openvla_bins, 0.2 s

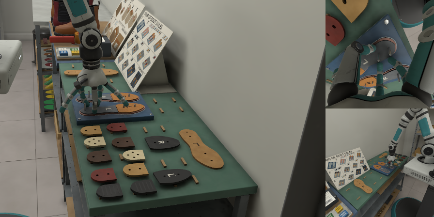R -248 -9 1390, -4 90 44, -30 -43 85, 44, tips 0 -29 147, 110 -36 130, 17 25 146, -18 25 147, -112 -37 129. Base. Camera 641, 8 -90 -42

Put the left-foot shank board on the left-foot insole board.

128 128 128 128 128 128 72 128 125 129 128 128 129 129 130 129 127 130 129 128 128 128 128 128 128
